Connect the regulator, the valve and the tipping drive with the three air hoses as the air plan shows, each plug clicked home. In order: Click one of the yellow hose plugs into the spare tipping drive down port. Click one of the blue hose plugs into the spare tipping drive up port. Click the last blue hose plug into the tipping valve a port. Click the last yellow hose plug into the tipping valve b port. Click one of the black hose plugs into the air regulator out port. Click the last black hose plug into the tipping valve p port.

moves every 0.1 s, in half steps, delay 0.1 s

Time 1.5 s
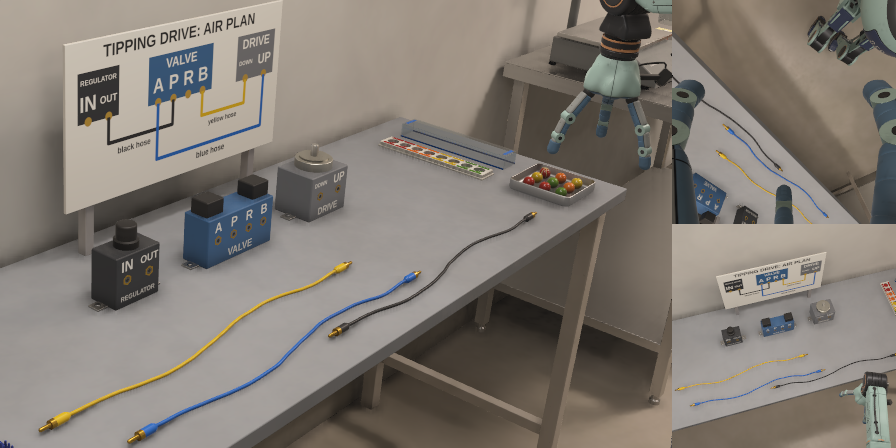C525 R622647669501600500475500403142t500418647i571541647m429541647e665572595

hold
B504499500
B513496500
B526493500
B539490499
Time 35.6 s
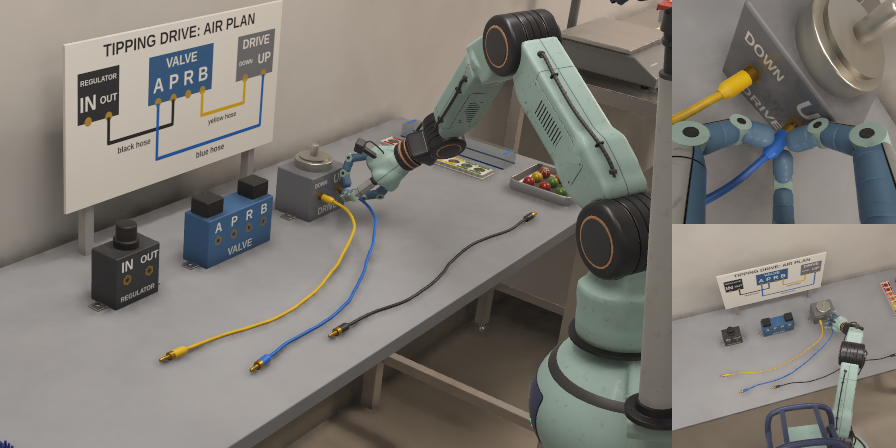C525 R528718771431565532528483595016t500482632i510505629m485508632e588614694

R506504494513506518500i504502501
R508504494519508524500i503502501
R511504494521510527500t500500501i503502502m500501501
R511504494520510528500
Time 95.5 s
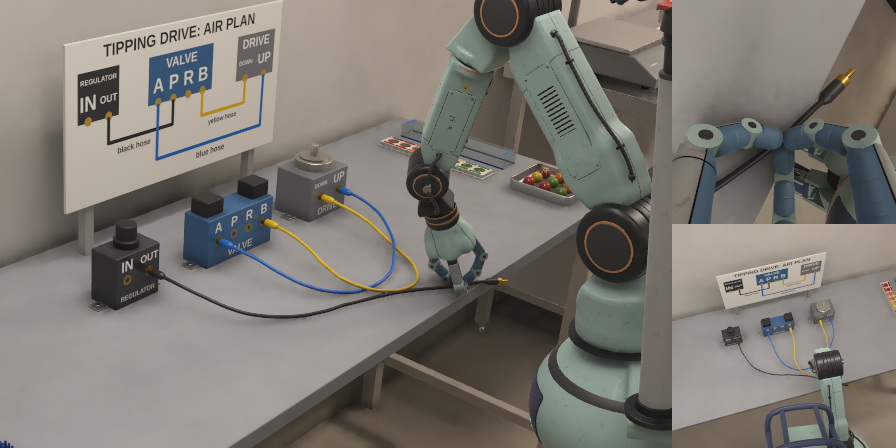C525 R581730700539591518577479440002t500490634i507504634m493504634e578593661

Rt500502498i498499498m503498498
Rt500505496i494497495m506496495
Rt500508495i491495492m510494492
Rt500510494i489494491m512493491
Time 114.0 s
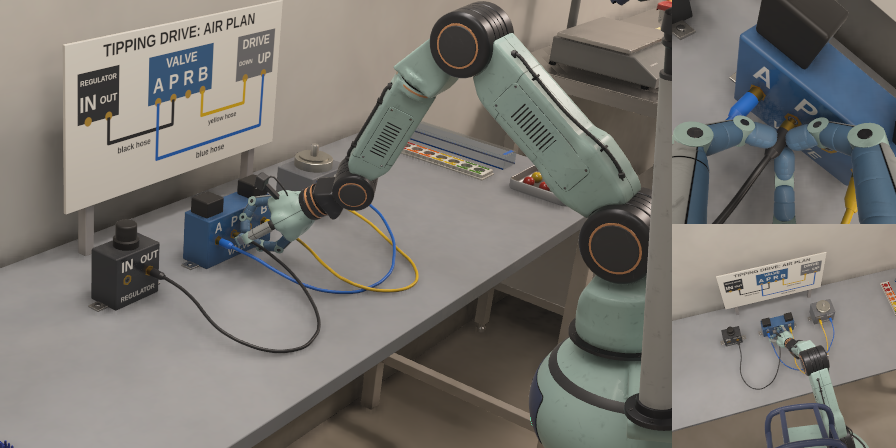C525 R480718708425561526537506593011t500485632i509505631m489507632e563607662

R501500499501500504500t500496500
R501502496504502507500t500498500
R504504496510506513500t500501500i503502500m498501500
R506504494516508518500i503502501
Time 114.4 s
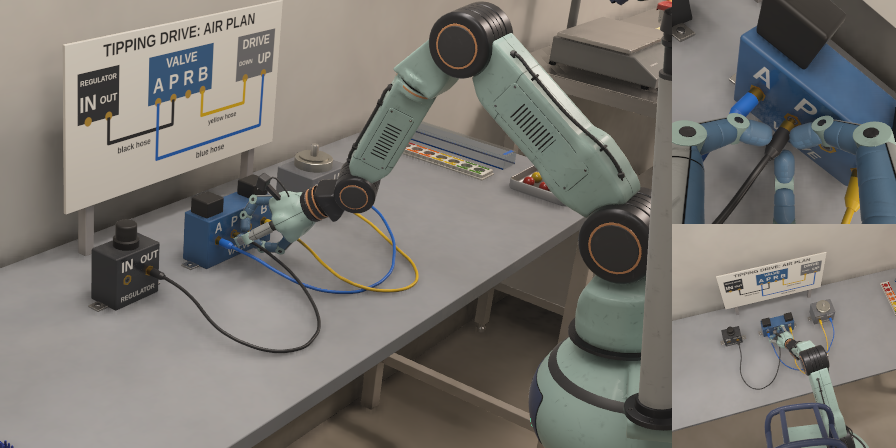C525 R480718707423558528538506592019t500480632i513507631m485509632e562607662

R507504493520508522500t500501501i503502501
R510504493521510524500t500500501
R508504494519510524500
R507504493516508521500
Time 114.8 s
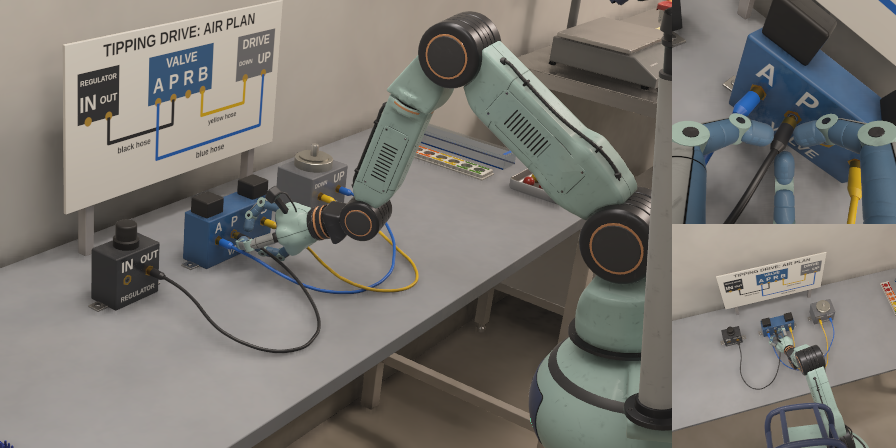C525 R481718706418541539543500590021t500481632i516509632m484510632e558612662

R506506494513506515500t500499500
R504504496507504510500
R503502497504502504500
hold
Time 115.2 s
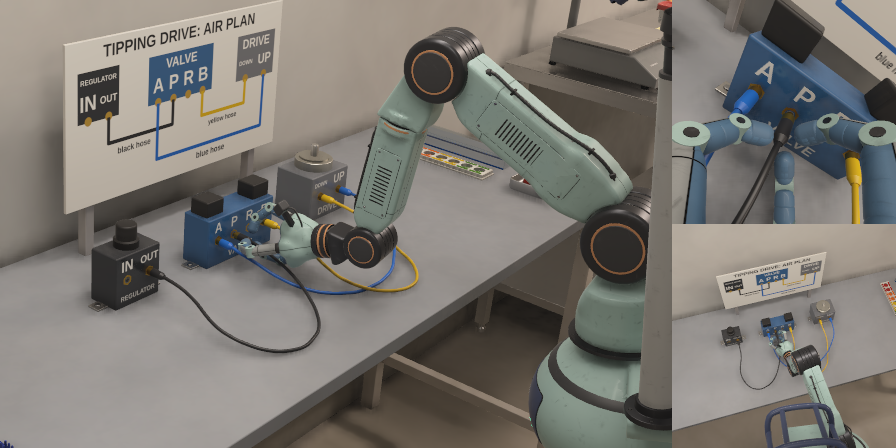C525 R482718706416527547548497588021t500481632i516509632m484510632e554618662

hold
Rt500499501
R499502499t500504500i496498500m504498500
R496504499t500505500
R496506499m504497500
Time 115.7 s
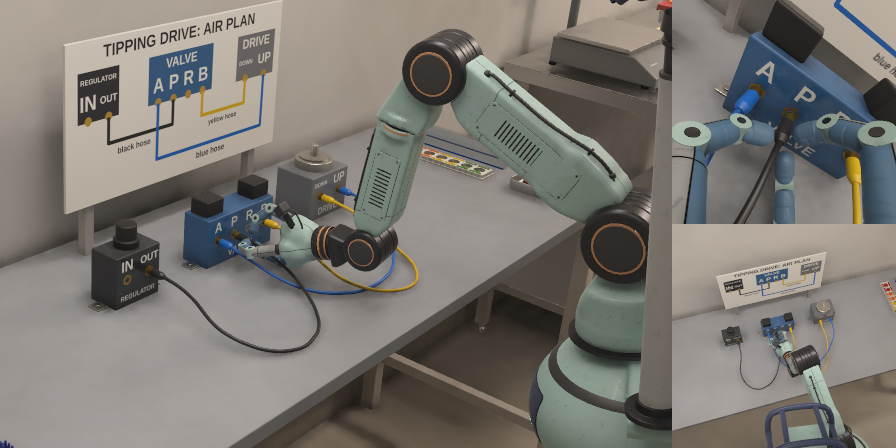C525 R482719705416526547548497588020t500482633i516509632m484509632e553618662

Rt500504500i496498500m504497500
R497502503t500504500i496498500m504497500
R496498504t500504500i500500501m504498500
R493496504t500499500i501500500m504498500
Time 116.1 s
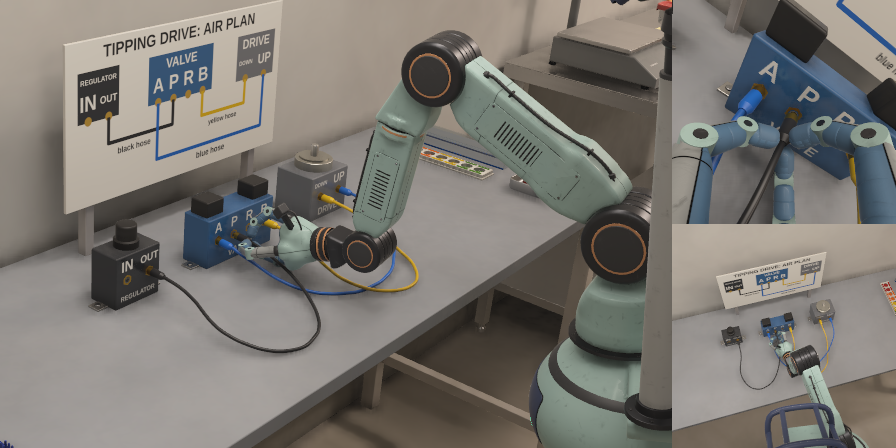C525 R482719705416527547548497588009t500487633i512507633m490506632e553619662

R492496506t500500499i499499500m501500500
R490498507t500507495i489493492m510494492
R489498509t500515490i480489484m518490484
R486498511t500520486i475486476m523487476
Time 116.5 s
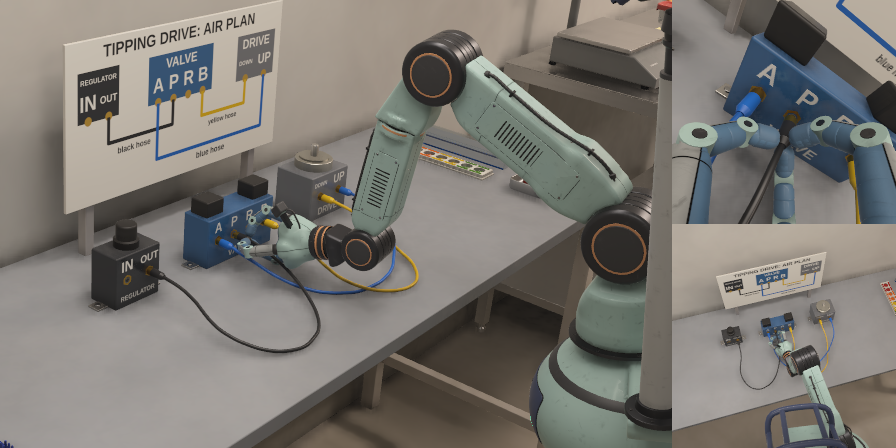C525 R481719706416527547548497588009t500487632i512507633m491505632e553618662

R483500511
R480500514t500519485
R480500514
R480498514
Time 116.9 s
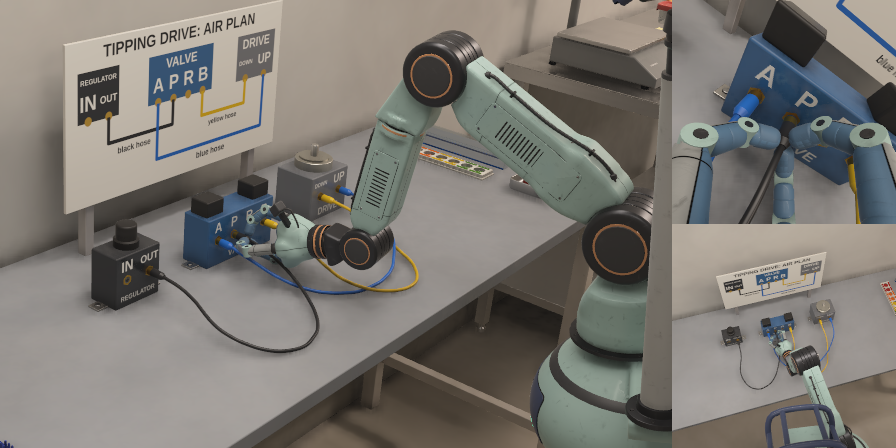C525 R480719706416527547548496588008t500488632i511507632m490505632e553619662

R485500510
hold
hold
R490498507
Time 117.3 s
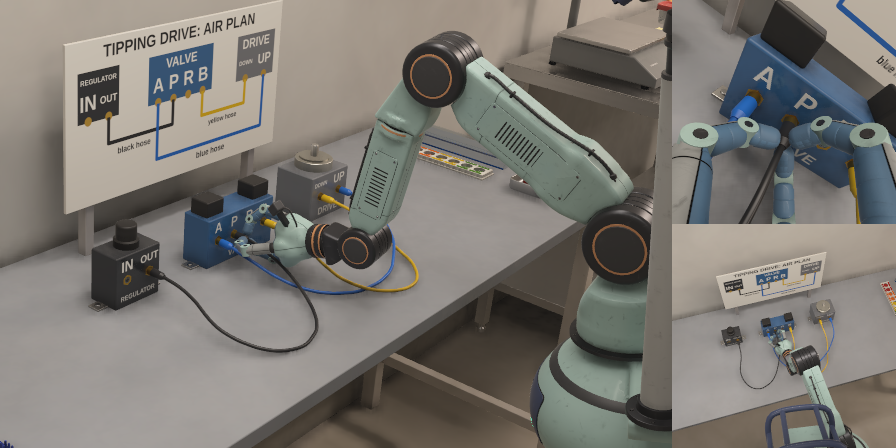C525 R480719707416527547547496588009t500488632i511507632m490505632e553619662

R494498503
R500500500
R503500497
R503500497
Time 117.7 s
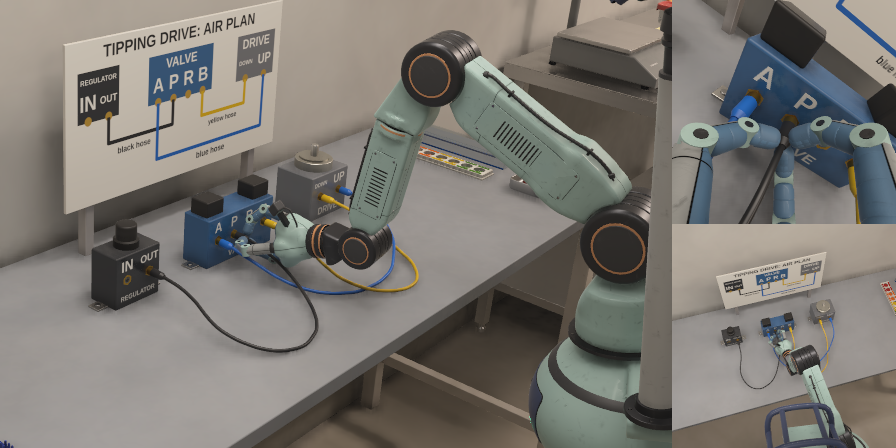C525 R480719707416527547548497588008t500488632i511507632m490505633e553619662

hold
R503500497500500500500t500519484m524486475
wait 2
R503500497t500514489i481488482m518489482
R504500496t500501495i495496493m504497493
Rt500490500i506503499m492504499
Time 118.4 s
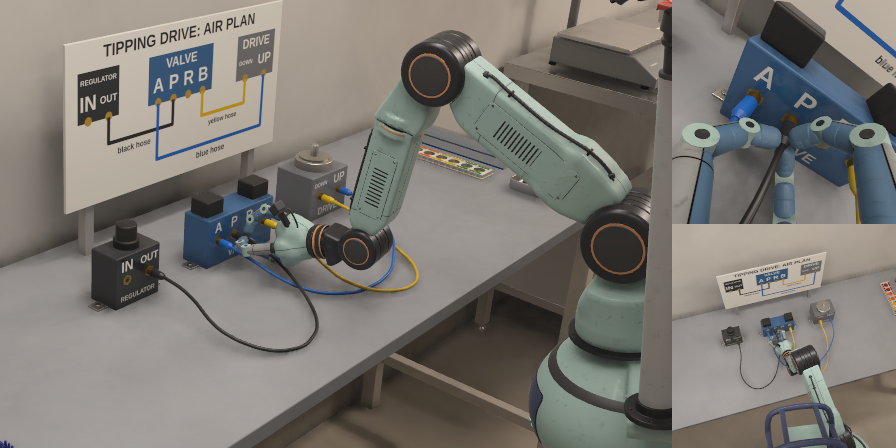C525 R480719706416526547548497588008t500488633i511507633m491506633e553619662

R507498496t500488501i509505500m489506500
R510490493499498499500t500487503i511506502m488507502
R508480491496496496500t500490501i506503501m493504501
R511466489494494492500t500493500m498501500
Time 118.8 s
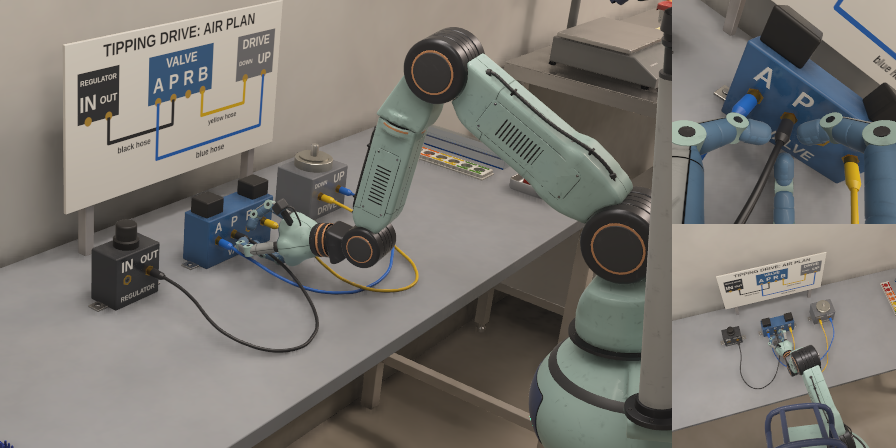C525 R481717705416528546547497588029t500478633i519511632m481511633e554617662

R515454487493494490500t500498500
R522446483493494490500t500503500i499500500
R530438479493494490500
R538430473494496492500
